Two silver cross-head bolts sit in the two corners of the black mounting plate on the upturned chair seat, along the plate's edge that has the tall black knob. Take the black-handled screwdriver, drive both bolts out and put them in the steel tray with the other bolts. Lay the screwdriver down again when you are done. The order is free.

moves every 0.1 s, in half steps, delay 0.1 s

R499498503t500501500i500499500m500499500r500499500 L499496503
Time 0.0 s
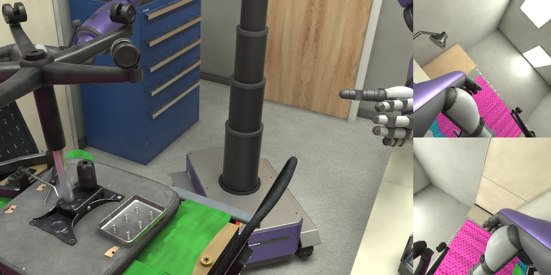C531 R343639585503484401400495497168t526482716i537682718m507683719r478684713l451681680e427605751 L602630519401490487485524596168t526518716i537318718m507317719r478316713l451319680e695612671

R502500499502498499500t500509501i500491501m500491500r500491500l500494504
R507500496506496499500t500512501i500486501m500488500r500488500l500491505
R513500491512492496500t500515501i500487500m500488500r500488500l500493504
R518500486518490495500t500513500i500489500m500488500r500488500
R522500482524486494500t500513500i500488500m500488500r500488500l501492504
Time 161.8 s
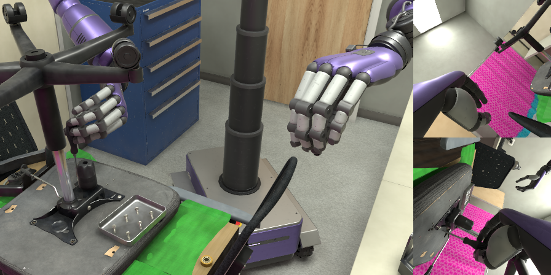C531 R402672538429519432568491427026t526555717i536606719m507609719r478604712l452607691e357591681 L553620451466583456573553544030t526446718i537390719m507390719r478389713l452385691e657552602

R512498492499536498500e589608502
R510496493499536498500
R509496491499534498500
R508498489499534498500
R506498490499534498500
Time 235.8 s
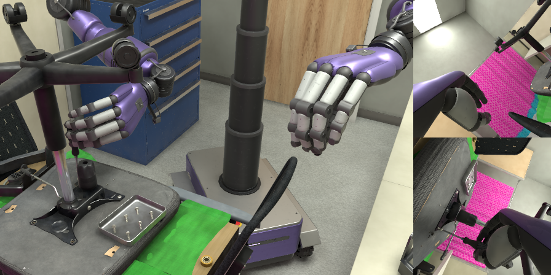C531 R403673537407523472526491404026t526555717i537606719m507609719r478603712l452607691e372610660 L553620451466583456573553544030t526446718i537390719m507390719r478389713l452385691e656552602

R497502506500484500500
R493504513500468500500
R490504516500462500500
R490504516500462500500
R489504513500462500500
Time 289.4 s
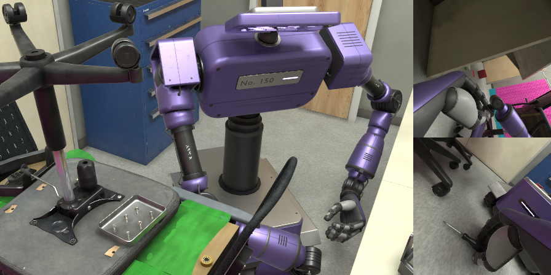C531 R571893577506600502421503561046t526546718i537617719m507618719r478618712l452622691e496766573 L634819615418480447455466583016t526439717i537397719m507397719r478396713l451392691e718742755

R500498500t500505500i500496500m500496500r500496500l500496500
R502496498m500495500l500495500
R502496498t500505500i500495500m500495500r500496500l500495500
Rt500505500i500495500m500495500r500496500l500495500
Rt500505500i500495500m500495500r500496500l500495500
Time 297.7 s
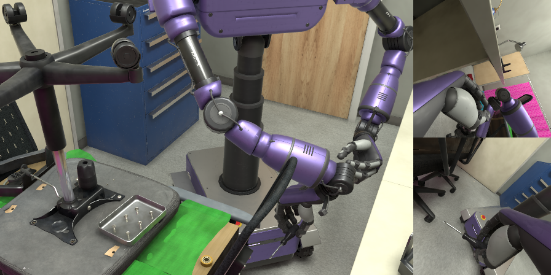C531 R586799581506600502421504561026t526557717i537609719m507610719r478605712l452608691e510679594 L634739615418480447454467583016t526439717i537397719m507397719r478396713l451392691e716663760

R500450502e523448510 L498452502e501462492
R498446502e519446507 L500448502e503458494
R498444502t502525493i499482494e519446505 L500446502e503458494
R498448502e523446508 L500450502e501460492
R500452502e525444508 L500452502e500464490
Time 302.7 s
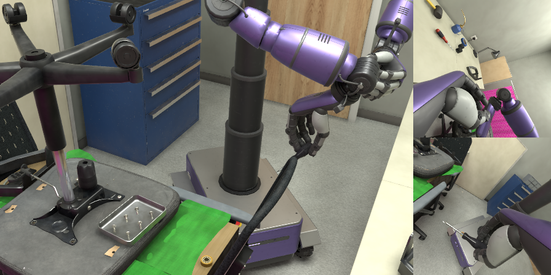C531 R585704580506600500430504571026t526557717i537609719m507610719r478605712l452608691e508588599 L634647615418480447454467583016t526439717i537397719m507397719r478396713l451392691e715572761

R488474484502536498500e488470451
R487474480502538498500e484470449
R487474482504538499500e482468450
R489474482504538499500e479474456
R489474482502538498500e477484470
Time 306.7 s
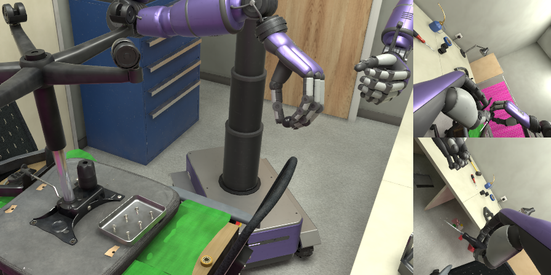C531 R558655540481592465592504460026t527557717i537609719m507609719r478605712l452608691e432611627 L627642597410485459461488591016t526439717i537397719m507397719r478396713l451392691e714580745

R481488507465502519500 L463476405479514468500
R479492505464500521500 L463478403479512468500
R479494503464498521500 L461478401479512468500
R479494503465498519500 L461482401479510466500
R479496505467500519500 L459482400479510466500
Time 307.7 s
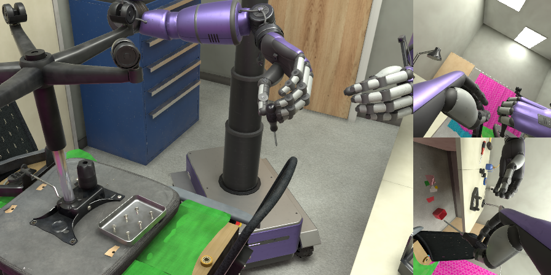C531 R544647536457542420589501454026t527557717i537609719m507609719r478605712l452608691e428614643 L604637544405524482493541591016t526439717i537397719m507397719r478396713l451392691e708584689

R456502497469502519500 L452484399479506464500
R438506492468506521500e484492485 L452484399479504466500
R421510489469508519500e477490482 L450482399481504467500
R405514485473510516500e468488485 L449482403481504465500
R395516483482510513500e463486488 L447480402479502464500
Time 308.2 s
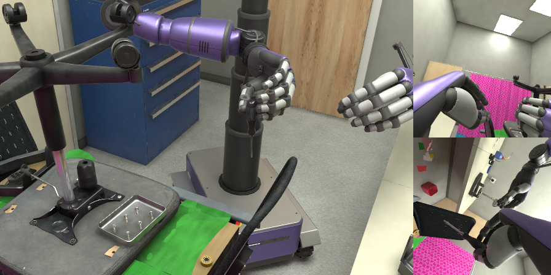C531 R526647533449510414586499449026t527557717i537609719m507609719r478605712l452608691e419611644 L591635517413546483514557581016t526439717i537397719m507397719r478396713l451392691e699577659

R393518483488512510500e463484490 L447478402479502464500
R393520485495512507500e465484492 L445478404479502464500
R393520485497514504500e464484494 L444474406479502464500
R393520487500514502500e466484495 L444472408479502464500
R393520487500514502500e468484495 L442468408477502464500
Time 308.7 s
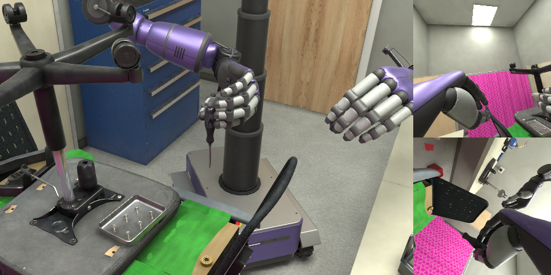C531 R497652529441503419581499441026t527557717i537609719m507609719r478605712l452608691e404605645 L577632490428566478537563568016t526439717i537397719m507397719r478396713l451392691e684565633

R393520487500514502500e471484493 L442466410477502464500
R393522485500514502500e473484492 L441462413477502464500
R395522485500514500500e475484492 L441458415475500464500
R395520485500514500500e477484492 L440452421475500464500
R393520487500514502500e477484492 L441450426475500464500
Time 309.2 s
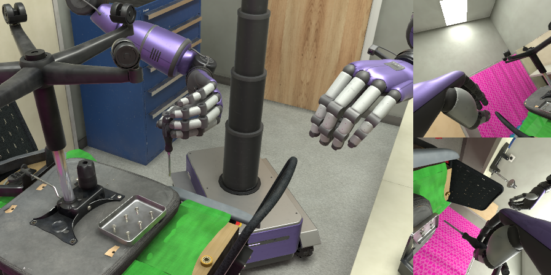C531 R468658525433503426574499433026t527557717i537609719m507609719r478605712l452608691e391598646 L563624466448579468559560553016t526439717i537397719m507397719r478396713l451392691e662548612

R393520487500514502500e479484491 L441444428475500464500
R395520487500512500500e479486491 L445446438477502466500
R395520487500512500500e481486491 L465460466483500477500
R401522488500512502500e489490490 L489480494
R440528492t500524493i499482494m501490496e510504487
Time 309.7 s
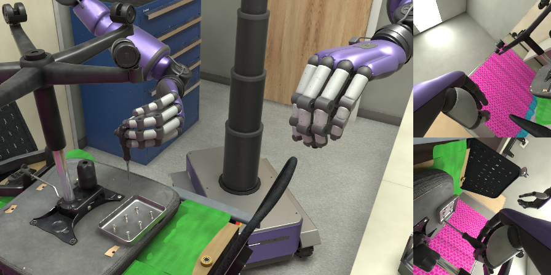C531 R439664521426503433567499426026t527557717i537609719m507609719r478605712l452608691e382591646 L552616451466584458574551544016t526439717i537397719m507397719r478396713l451392691e645535603

R482536499
R503528505
L495490507
R502498502502502498500
hold
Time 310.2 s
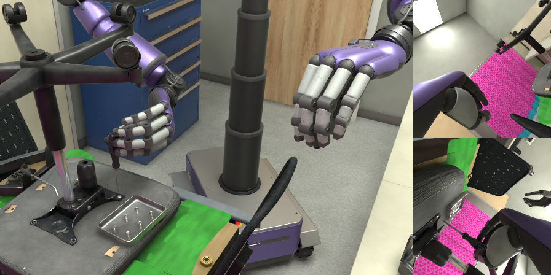C531 R437669520425502434566500425026t526556717i536608719m507609719r478605712l452608691e384593646 L553616451466583457573553544016t526439717i537397719m507397719r478396713l451392691e646536603

hold
hold
hold
L492488511
R499498504 L494488509
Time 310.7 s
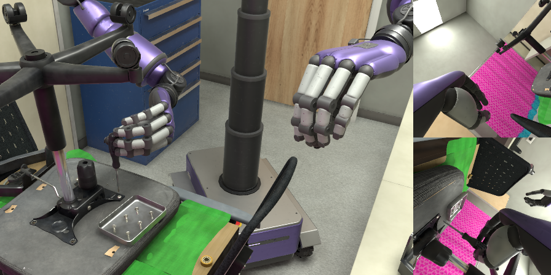C531 R437669521425503434566500425026t526556717i536608719m507609719r478605712l452608691e384593646 L553616451466583457573553544016t526439717i537397719m507397719r478396713l451392691e647536603

L495490507
hold
hold
R497498504
hold
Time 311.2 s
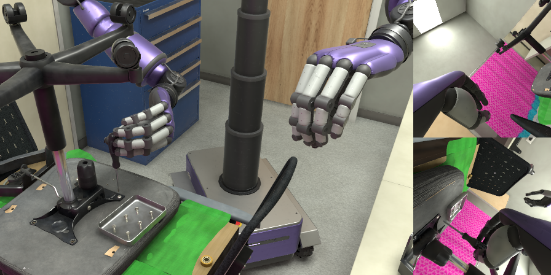C531 R437669521425503434566500425026t526556717i536608719m507609719r478605712l452608691e384593646 L552616451466583457573553544016t526439717i537397719m507397719r478396713l451392691e646536603

R502500502500502500500
R502502500500506500500
R502504498500514500500
R503506496500520500500
R507510497502524500500
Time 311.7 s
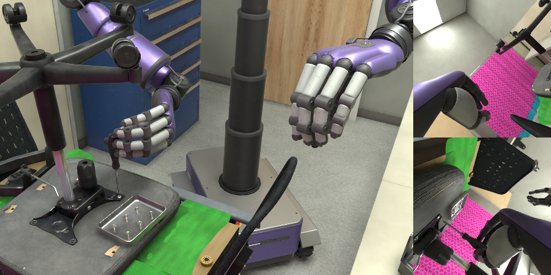C531 R437670520419503441559500419026t526556717i536608719m507609719r478605712l452608691e390597646 L552616451466583456573553544016t526439717i537397719m507397719r478396713l451392691e646536603

R507512497502526500500
R505510497502524500500
R504506499500518498500
R502506500500510498500
R502506502
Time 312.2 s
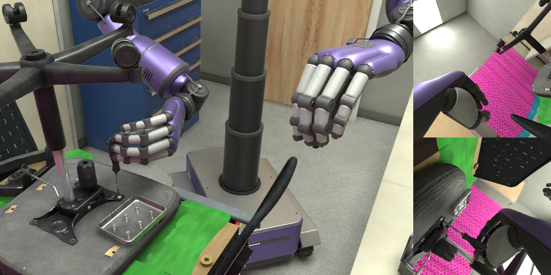C531 R438673520410503457543501410026t526556717i536608719m507609719r478605712l452608691e405605645 L553616451466583456573553544016t526439717i537397719m507397719r478396713l451392691e646536603

R500504502
hold
R498500502
hold
hold
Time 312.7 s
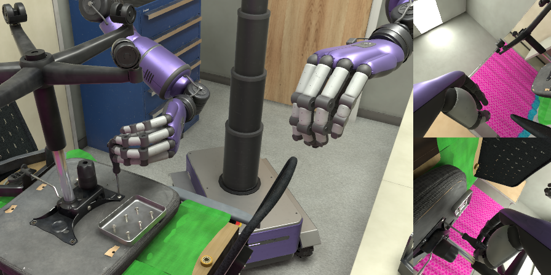C531 R438674520410503457543501410026t526556717i536608719m507609719r478605712l452608691e405605645 L553616451466583457573553544016t526439717i537397719m507397719r478396713l451392691e646536603

L499490508
hold
hold
hold
Rt502525493
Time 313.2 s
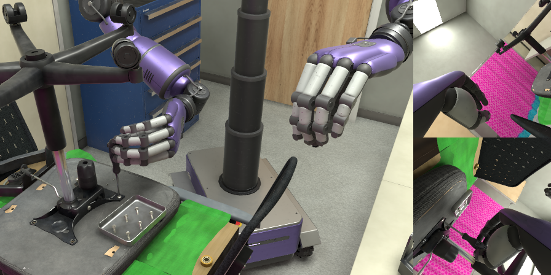C531 R438674520410503457543501410026t526556717i536608719m507609719r478605712l452608691e405605645 L553616451466583457573553544016t526439717i537397719m507397719r478396713l451392691e647536603

hold
hold
R502498502
R504498503
R504502503
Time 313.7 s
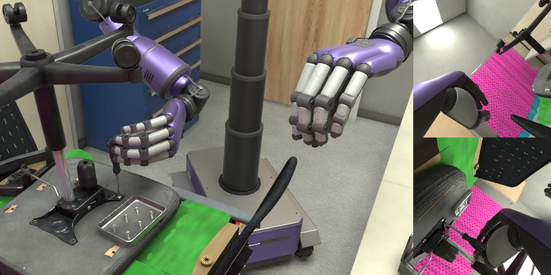C531 R438674520410503457543501410026t526556718i536608719m507609719r478605712l452608691e405606646 L552616451466583457573553544016t526439717i537397719m507397719r478396713l451392691e647536603

R502504502
R499504504
R497504504
hold
hold
R497498504t503526492
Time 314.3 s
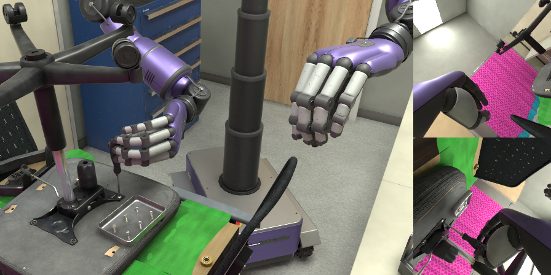C531 R438674520410503457543501410026t525556718i536608719m507609719r478605712l452608691e406606645 L552615451466583457573553544016t526439717i537397719m507397719r478396713l451392691e647536603

R497496504
R497496504
hold
hold
hold
R497498504500490498500
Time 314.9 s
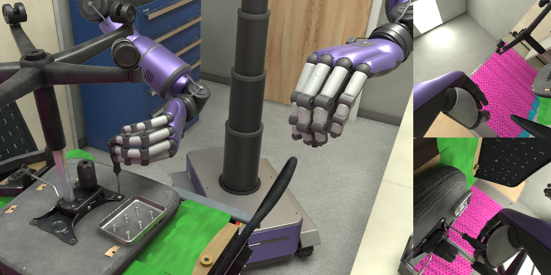C531 R438674520410503457543501410026t526556718i536608719m507609719r478605712l452608691e405606646 L553616451466583457573553544016t526439717i537397719m507397719r478396713l451392691e647536603

R493498507500478498500
R490498511500472500500e441466488
R490498511498470500500
R491498509498470500500
R493498507500474500500
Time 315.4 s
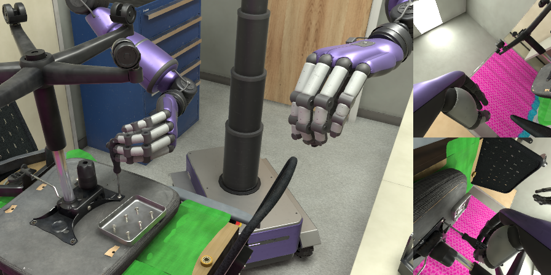C531 R438674521421504439561500421026t526556718i536608719m507609719r478605712l452608691e388596646 L552615451466583457573553544016t526439717i537397719m507397719r478396713l451392691e647536603

R495500507500484502500
hold
hold
hold
hold
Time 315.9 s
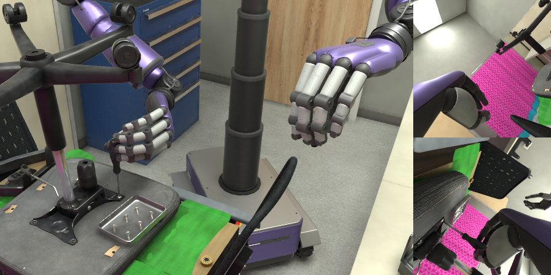C531 R437674521428504431569501428026t526556718i536608719m507609719r478605712l452608691e384593646 L552616451466583457573553544016t526439717i537397719m507397719r478396713l451392691e647536603

R500498502500502500500
hold
hold
hold
hold
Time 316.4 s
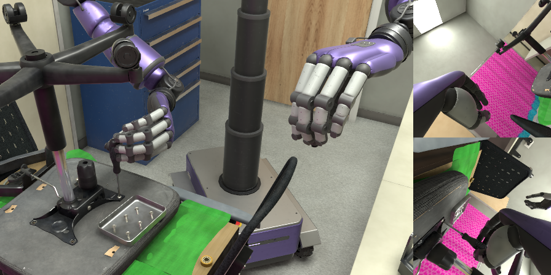C531 R437674521427504432568501427026t526556718i536608719m507609719r478605712l452608691e384593646 L553616451466583457573553544016t526439717i537397719m507397719r478396713l451392691e647536603

hold
hold
hold
R498500502
R497502504
R497504504
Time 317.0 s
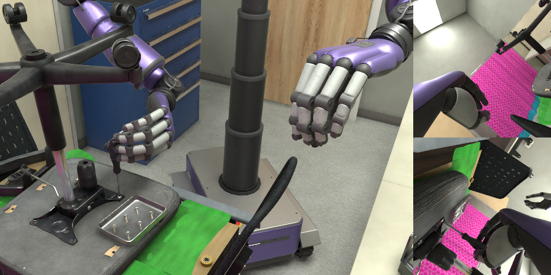C531 R437674521427504432568501427026t526556718i536608719m507609719r478605712l452608691e384593646 L552616451466583457573553544016t526439717i537397719m507397719r478396713l451392691e647536603

hold
hold
R497502506500484500500
R492500509500470500500t504526492i499484495
R490502511502476500500
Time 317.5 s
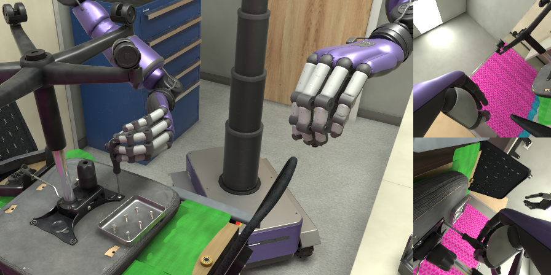C531 R438674521432503427573500432026t525556718i536608719m507609719r478605712l452608691e379589645 L553616451466583457573553544016t526439717i537397719m507397719r478396713l451392691e647536603

R493502505
hold
R500502502500502500500
hold
R495500507500492500500
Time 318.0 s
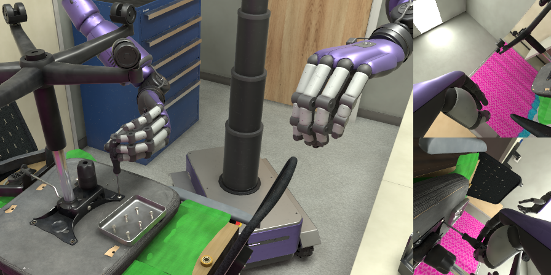C531 R437674521438504422578501438026t526556718i536608719m507609719r478605712l452608691e376586645 L553616451466583457573553544016t526439717i537397719m507397719r478396713l451392691e647536603

R491500509500476500500
R491502509500474500500
hold
hold
hold
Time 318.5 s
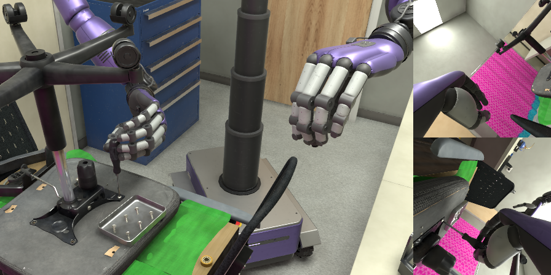C531 R437674521449504414586501449026t526556718i536608719m507609719r478605712l452608691e370580643 L552615451466583457573553544016t526439717i537397719m507397719r478396713l451392691e647536603

hold
R497498504
R497494504
R499494504
hold
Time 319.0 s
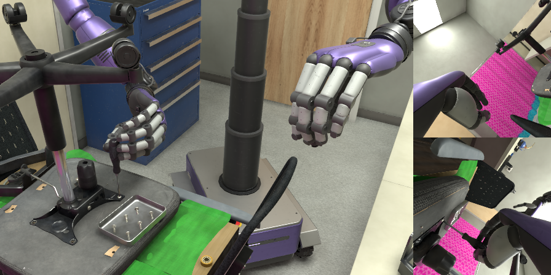C531 R437674521449504414586501449026t527556718i536608719m507608719r478605712l452608691e369579643 L552616451466583457573553544016t526439717i537397719m507397719r478396713l451392691e647536603

hold
hold
R495498503
hold
R495500503
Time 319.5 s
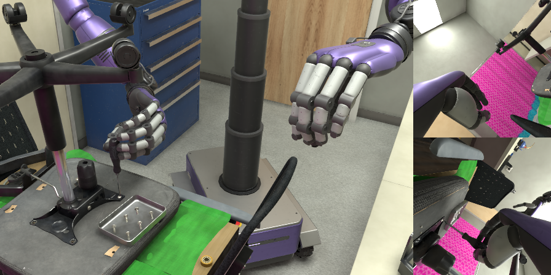C531 R436673522448504414586501448026t527556718i536608719m507608719r478605712l452608691e369579643 L552616451466583457573553544016t526439717i537397719m507397719r478396713l451392691e647536603

hold
R500498502
hold
hold
hold
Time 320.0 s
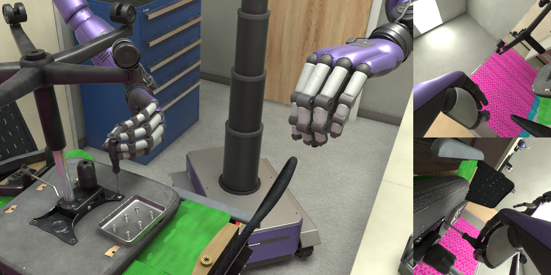C531 R436673522449504414586501449026t527556718i536608719m507608719r478605712l452608691e369579643 L552616451466583457573553544016t526439717i537397719m507397719r478396713l451392691e647536603

R499502504
R499504504
R499504504
hold
hold
